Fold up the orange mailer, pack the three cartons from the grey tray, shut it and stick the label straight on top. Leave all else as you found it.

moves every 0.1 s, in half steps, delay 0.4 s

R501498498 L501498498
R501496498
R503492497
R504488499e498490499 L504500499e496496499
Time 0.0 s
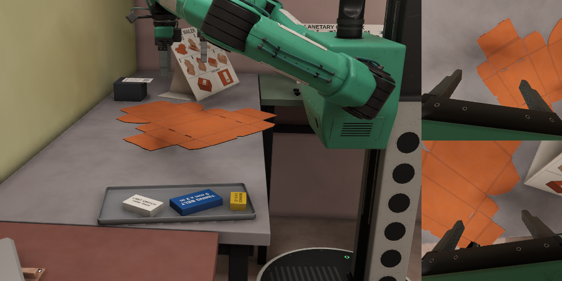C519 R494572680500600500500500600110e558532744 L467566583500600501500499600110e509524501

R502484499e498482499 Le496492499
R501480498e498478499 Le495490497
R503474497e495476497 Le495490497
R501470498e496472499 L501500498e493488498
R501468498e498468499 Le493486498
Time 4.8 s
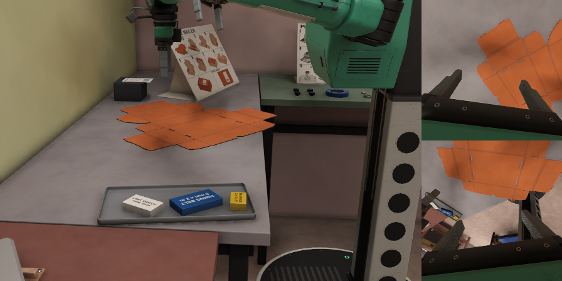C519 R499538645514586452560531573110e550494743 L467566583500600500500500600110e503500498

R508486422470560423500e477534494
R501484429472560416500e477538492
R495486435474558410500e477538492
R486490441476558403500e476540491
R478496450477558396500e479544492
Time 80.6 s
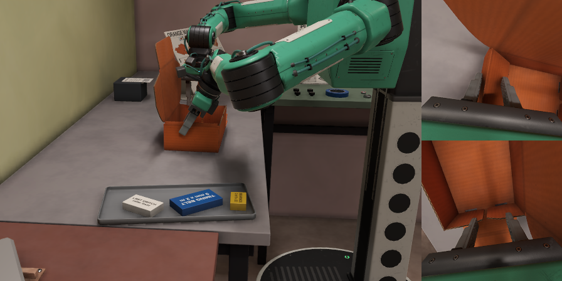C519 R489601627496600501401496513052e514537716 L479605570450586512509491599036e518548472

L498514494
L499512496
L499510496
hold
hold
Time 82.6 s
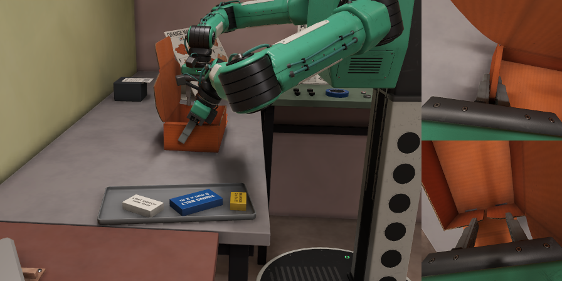C519 R489601627496600501401496512052e514537716 L478611567450586506511500599009e517549474

L501552502
L499554502500500500500e502522508
L497550503
L497550503
hold
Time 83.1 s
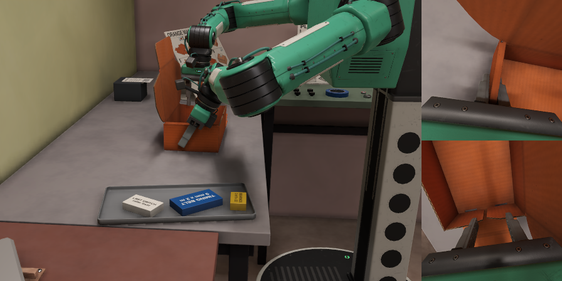C519 R489601627496600501401496512052e514537716 L479615567452587505510500599010e518551475

R496502501500500500500 L498502501500500500500
hold
hold
L503504501
hold
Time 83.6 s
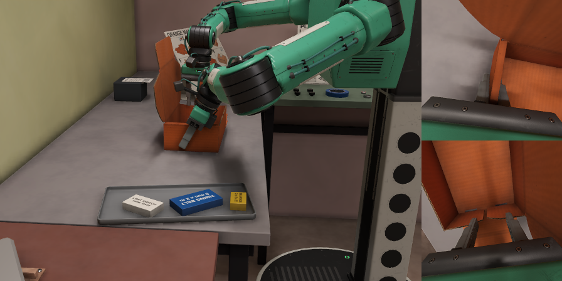C519 R489601627496600501401496512052e514537716 L479615567453588505510500599010e517551475

hold
L502502499
L502500499
L502498499
hold
L500508500
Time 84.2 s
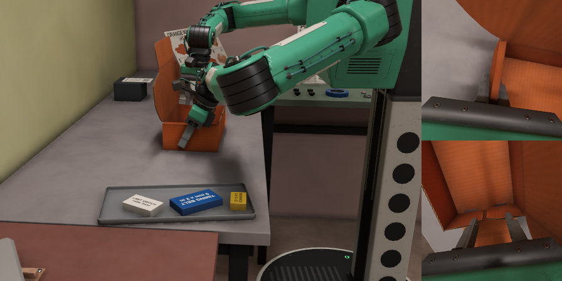C519 R488601628495600501401495513052e514537716 L478615568455589505511500599009e517550475

L500520500
L500532500
L500544500
L500552500e504524507
R500504500 L500556500e504524507
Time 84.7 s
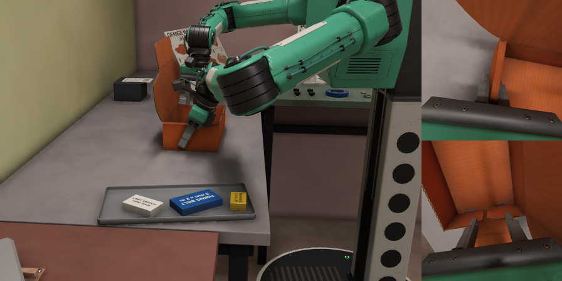C519 R488601628495600501401495513052e514537716 L478615568455589505511500599009e517550475

L498554499
hold
hold
R500500500 L496550499501500510490
R500488500 L496548499
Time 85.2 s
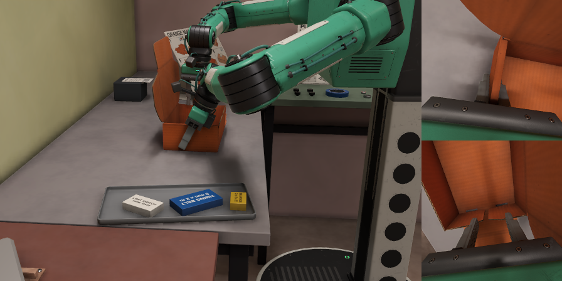C519 R489600628496600501401495512051e514537716 L479616568457590504510500599010e517550476

R503474503499506498500 L496544499
R519468513499524496500 L496538499
R535470527498544492500 L496532499
R536478535498554492500 L496528501
R527488540500556494494 L496526501
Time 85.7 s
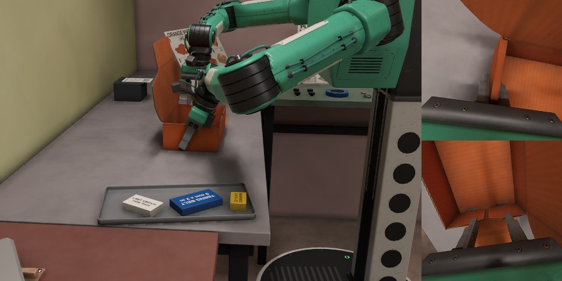C519 R489599628496600501401496513051e514537716 L479616568457590504511500599009e517550476

R515498543501558496500
R506506546499558498495e534494536
R503512549499556498500e540500540
R502516554501556498495e541504538
R502520560502556499500e545502538
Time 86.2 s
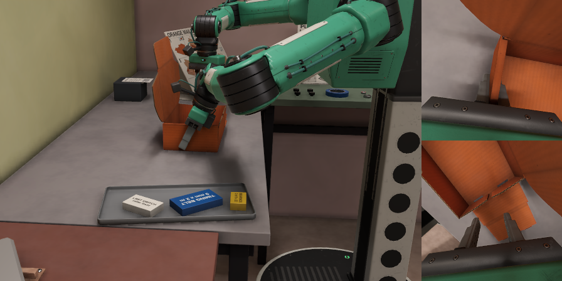C519 R496593636501600500416501554045e520535723 L479616568457590504511500599009e517551476

R502524566502556499500
R500528575504556499500 L496524501
R499532584508554500495 L497524505
R498536589515548500500
R499538586518542499500 L497524503
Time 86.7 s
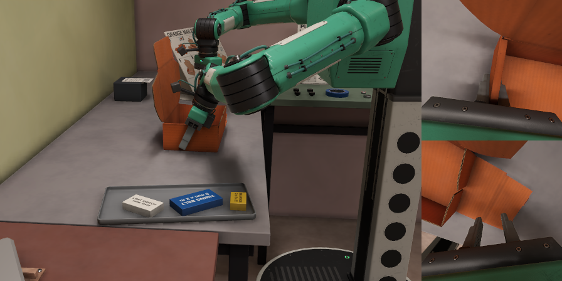C519 R497597650501600500455501589035e531535734 L479616568458590504511501599009e517550476

R498532570516530499500
R500524548512520498500
R499512525
R500504508502502499500
hold
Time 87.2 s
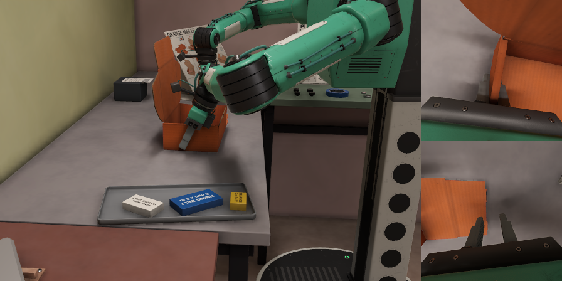C519 R497605671503600508495492600030e544536743 L479616568458591505512500599009e516550476

hold
hold
hold
R499498498
R499498496
hold
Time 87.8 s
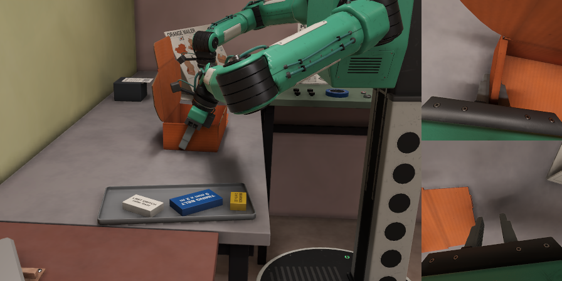C519 R497609678505599513504487599030e547537745 L479616568458591505512500599009e516550476

hold
R502500499
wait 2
R502504499 L498524499502496512500
R504514499502502499500
R506524498502504501500
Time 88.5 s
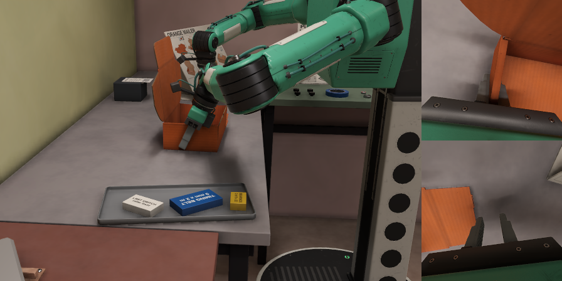C519 R497609677505599513504487599030e547537744 L479616568458591505512500599009e516550476

R508530498e497508497
R510532497501502502500e497506497
R509532495501504502500
R505522490
R502510485
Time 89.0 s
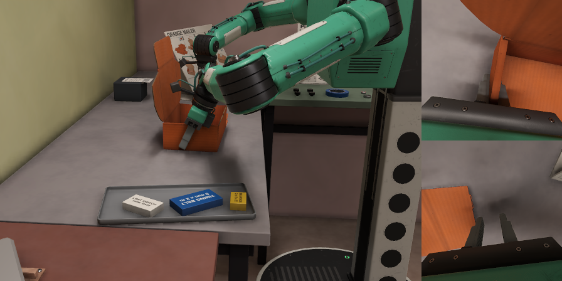C519 R498612677504599514506486599030e546538744 L479616569458591505512500599009e516550476

R499504484
R499504482
R500504485
hold
R501502489499498504500
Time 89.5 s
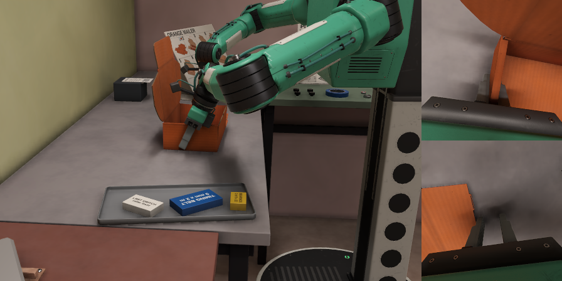C519 R500618676504599515508485599029e545540743 L479616569458591505512500599009e516550476

R501498489502496512500
R499494490505496522500
R500490492509494529500 L497524497
R501488489508492533500
R501488489507492536500
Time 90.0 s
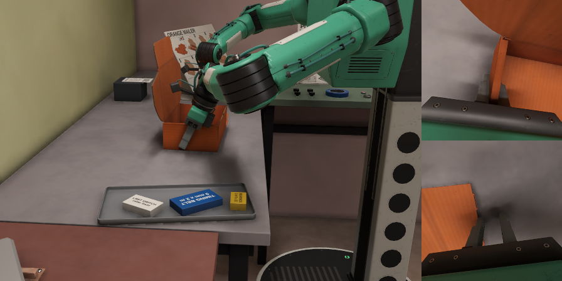C519 R499618675501599516508484598029e544540742 L479616569459591505512500599009e516550476

R503488489502500535500
R504486486497508532500
R504486484489514524500
R505486482478518517500e521492513
R502484480468514512500
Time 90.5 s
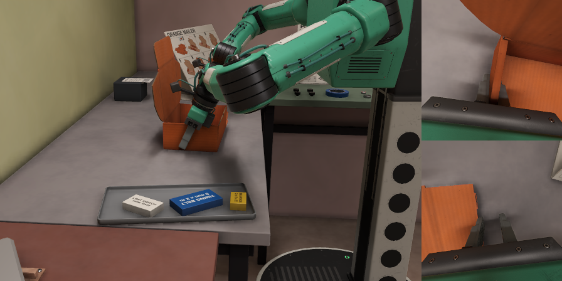C519 R499616675473593524510478597029e547541744 L479616569459591505512500599009e516550476

R502484479463506509500
R500484479461500508500
R499486475461498508500
R498488473463498507500
R499488469463496507500
